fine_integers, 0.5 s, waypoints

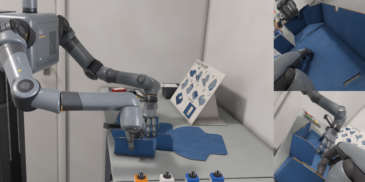R 563 -191 59, 1 31 -95, 0 95 31, 10, tips 18 19 112, 24 47 104, 6 44 73, -13 40 65. L 570 97 -5, 1 3 -100, -13 99 3, 96, tips 20 38 106, 33 -137 101, 6 -148 102, -21 -140 102. Base. Camera 763 -1370 600, -16 95 -27, 98 18 5
56302,-19133,5856,-37,30935,4854,970,1767,1941,11240,2407,4746,10438,560,4376,7265,-1313,4002,6453,57011,9661,-512,-2076,31268,428,9600,1963,3777,10569,3268,-13737,10114,560,-14842,10175,-2140,-14003,10151,0,0,0

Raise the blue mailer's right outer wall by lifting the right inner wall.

56581,-18525,7112,-157,31101,3931,0,1878,3865,10183,2287,3583,9978,560,4405,6817,-1319,4017,5961,56628,9790,-2506,-1813,31528,1036,9600,1745,3521,10756,3189,-13188,10588,560,-13835,11088,-2061,-13594,10539,0,-1,6
